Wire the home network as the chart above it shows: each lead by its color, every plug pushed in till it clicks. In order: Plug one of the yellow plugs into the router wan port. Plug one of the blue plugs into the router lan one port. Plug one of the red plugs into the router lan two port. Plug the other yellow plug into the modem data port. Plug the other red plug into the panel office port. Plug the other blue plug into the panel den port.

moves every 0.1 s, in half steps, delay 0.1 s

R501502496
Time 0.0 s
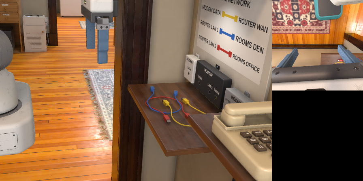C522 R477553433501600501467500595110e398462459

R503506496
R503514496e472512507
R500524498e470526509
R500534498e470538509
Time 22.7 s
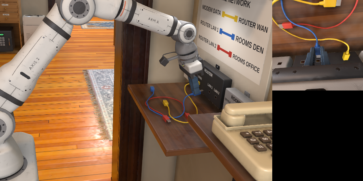C522 R557612529530595509476499597014e458533482

hold
R500502498500500502500
R500500498499502506500
R498500498496502511500
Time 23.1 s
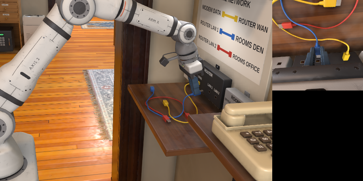C522 R556612529530595509475499597014e458534482

R498500498493502517500
R500500500492500519500
R500498500492500519500
R498500500493502513500
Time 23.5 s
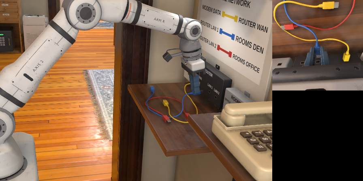C522 R556611529518598503476501597014e464540485

R498502498497502507500
R500500498499500504500
hold
hold
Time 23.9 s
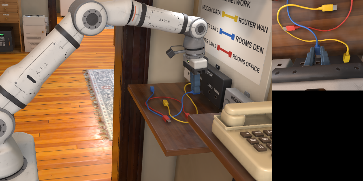C522 R556611529512599501477502597014e466542486

hold
hold
R505502497
R509502496498500500500
R511502496
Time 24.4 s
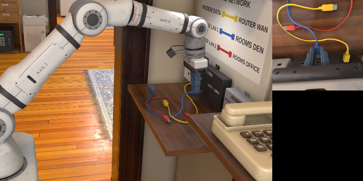C522 R557611529512599501477502597014e467542486

R511502496498500500500
R511502496
R513502498
R510502500
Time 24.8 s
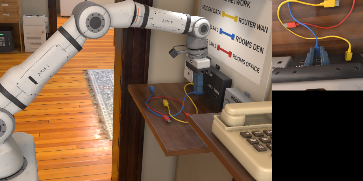C522 R559611529513599499477503597014e469544487

R510502500
R510502500
R510504500
R510502500
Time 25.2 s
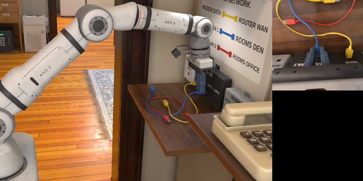C522 R561611529513599499477503597014e471547488

R510502500
R510502500
R512502500500500500500
R514502501
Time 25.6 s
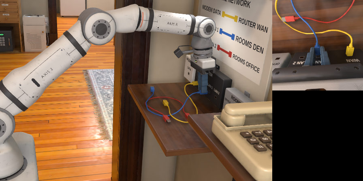C522 R563611530512599499477504597014e473549488

R514502501
R514502501
R516502501
R518504501
